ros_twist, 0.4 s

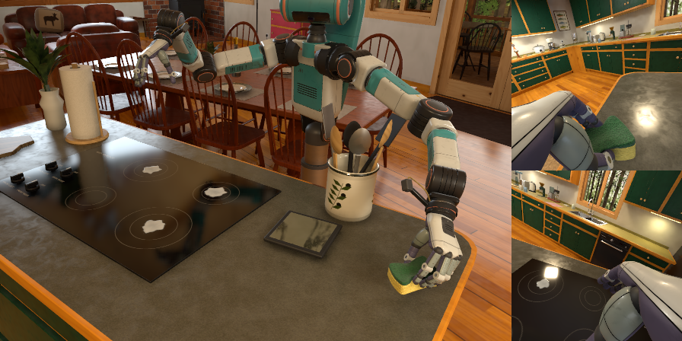R 637 -72 325, 2 36 -93, 98 17 9, 93, tips 15 -10 122, 21 103 119, 4 105 123, -13 105 119, -28 101 98. L 439 806 70, 48 -13 -87, -44 -89 -11, 35, tips 17 -19 122, 20 -68 123, 4 -70 122, -13 -67 120, -28 -67 108. Camera 1113 1201 650, -50 -75 -44, -83 56 1

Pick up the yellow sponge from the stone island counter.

right_twist: {linear: {x: 0.000, y: -0.005, z: -0.001}, angular: {x: 0.00, y: 0.00, z: 0.00}}
right_gripper: {position: 0.093}
right_thumb: {thumb_x: 0.000, thumb_y: 0.000, thumb_z: 0.000}
right_index: {index_x: 0.000, index_y: 0.000, index_z: 0.000}
right_middle: {middle_x: 0.000, middle_y: 0.000, middle_z: 0.000}
right_ring: {ring_x: 0.000, ring_y: 0.000, ring_z: 0.000}
right_little: {little_x: 0.000, little_y: 0.000, little_z: 0.000}
left_twist: {linear: {x: 0.011, y: -0.004, z: -0.001}, angular: {x: 0.00, y: 0.00, z: 0.00}}
left_gripper: {position: 0.023}
left_thumb: {thumb_x: -0.002, thumb_y: 0.011, thumb_z: 0.002}
left_index: {index_x: 0.000, index_y: -0.006, index_z: 0.000}
left_middle: {middle_x: -0.001, middle_y: -0.002, middle_z: 0.003}
left_ring: {ring_x: 0.000, ring_y: 0.000, ring_z: 0.000}
left_little: {little_x: 0.001, little_y: 0.003, little_z: 0.000}
